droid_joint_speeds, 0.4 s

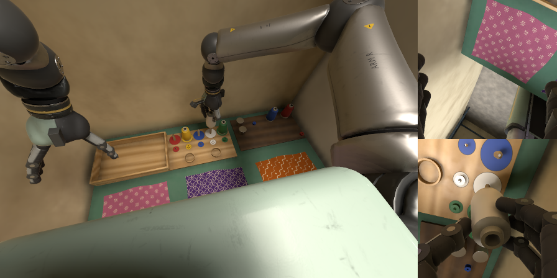R joints 104 24 -114 97 -70 10 142, 535 -115 967, 0 1 -100, 94 35 1, 37, tips 0 -25 144, 23 18 145, 0 30 147, -23 18 145. L joints 153 33 -138 134 -77 47 -88, 314 288 1148, -31 29 -91, 25 -89 -37, 126, tips 0 76 145, 23 -74 147, 0 -74 147, -23 -74 147. Torso joints 777. Base. Head -12 60. Camera 118 -13 1489, 49 -10 -87, -21 -98 0

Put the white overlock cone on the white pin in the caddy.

[-0.04, -0.02, -0.01, -0.02, 0.02, -0.02, 0.00, 0.82, 0.000, 0.000, 0.000, 0.000, 0.000, 0.000, 0.000, 0.000, 0.000, 0.000, 0.000, 0.000, 0.00, 0.00, 0.00, 0.00, 0.00, 0.00, 0.00, 0.00, 0.000, 0.000, 0.000, 0.000, 0.000, 0.000, 0.000, 0.000, 0.000, 0.000, 0.000, 0.000, 0.000, 0.000, 0.000, 0.000, 0.00, 0.00]
